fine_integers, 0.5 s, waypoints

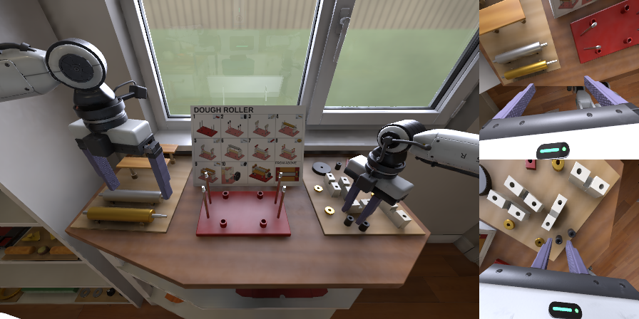R 566 -186 924, 0 0 -100, -71 -70 0, 36. L 360 340 1063, 0 0 -100, 12 -99 0, 128. Head 18 38. Camera 152 27 1374, 75 25 -61, 31 -95 0
56575,-18586,92389,28972,-12054,12,3605,36016,33975,106336,31349,1900,-9,12800,3186,6557

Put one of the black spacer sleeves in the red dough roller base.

56734,-18599,89622,28700,-12697,10,3605,36014,33958,106367,31341,1882,-17,12800,3186,6557
